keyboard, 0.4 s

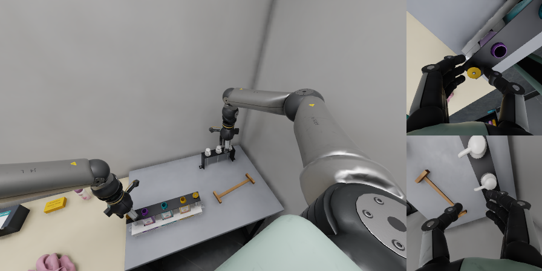R 126 618 602, 0 100 -1, 3 1 100, 45, tips 0 -32 145, 23 30 146, 0 31 147, -23 30 146. L -309 669 259, 0 100 1, 86 1 -51, 36, tips 0 28 144, 23 -25 147, 0 -26 146, -23 -25 146. Base. Camera 1659, 0 66 75, 100 0 0

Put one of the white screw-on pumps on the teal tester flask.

R> d31 f9 w51 e7 L> x1 thumb 0 -1 0 middle 0 1 0
